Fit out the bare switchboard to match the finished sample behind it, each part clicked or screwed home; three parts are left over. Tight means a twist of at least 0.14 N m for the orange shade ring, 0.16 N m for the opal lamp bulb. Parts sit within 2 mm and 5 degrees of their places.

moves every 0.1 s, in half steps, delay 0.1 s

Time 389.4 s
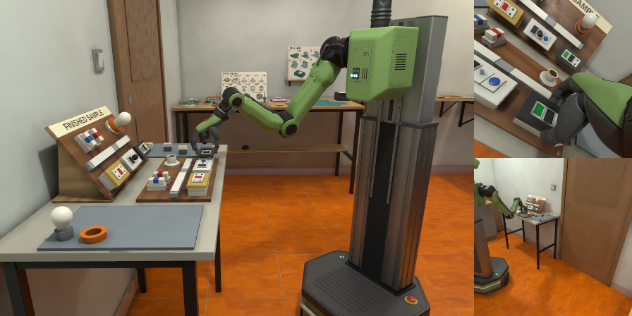C516 R468586564500600501400500499052t514512624i524579625m507580625r490543556e548569602

R502506499t502525496i499489499
R500508500500502500500
R500508500t502524496
R500508500
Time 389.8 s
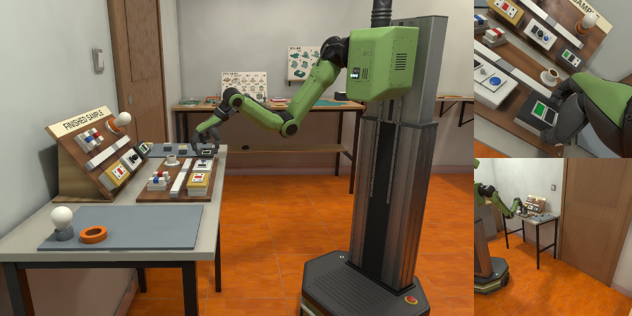C516 R468586564499600500400499500052t514512624i524580625m506580625r490543556e549569602

R500506500500500500500m500488497
Rt502523496
R500506500
hold
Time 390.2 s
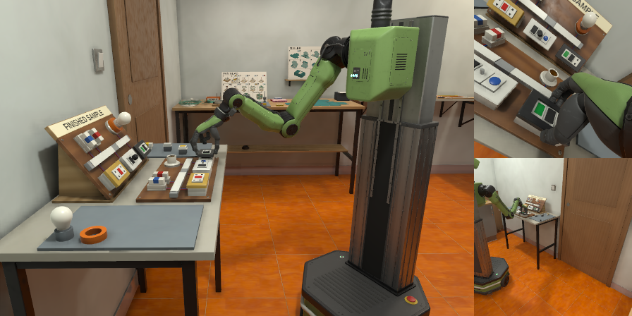C516 R468587564499600500400499500052t514512624i524579626m506580625r490543556e549569602

R500504500
R500502500t502525496
hold
R499504503502500499500
R498504501502498499500
R497504499
hold
R499500498499502498500
